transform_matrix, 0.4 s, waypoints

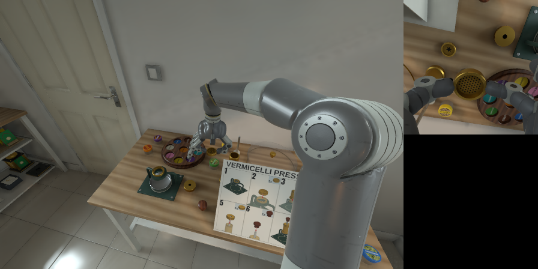R 554 208 201, -1 -1 -100, -7 100 -1, 41, tips 0 -35 157, 30 95 176, 0 30 160, -30 95 176. Base. Camera 25 170 724, 77 12 -62, 15 -99 0
matrix: -0.998 -0.067 -0.006 0.554 -0.067 0.998 -0.006 0.208 0.006 -0.006 -1.000 0.201; gripper: 0.041; thumb: 0.000 -0.035 0.157; index: 0.030 0.095 0.176; middle: 0.000 0.030 0.160; ring: -0.030 0.095 0.176
base: 0.000 0.000 0.000

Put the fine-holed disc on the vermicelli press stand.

matrix: -0.878 -0.478 -0.005 0.529 -0.478 0.878 -0.004 0.318 0.006 -0.001 -1.000 0.196; gripper: 0.027; thumb: 0.000 -0.028 0.156; middle: 0.000 0.019 0.155
base: 0.000 0.000 0.001
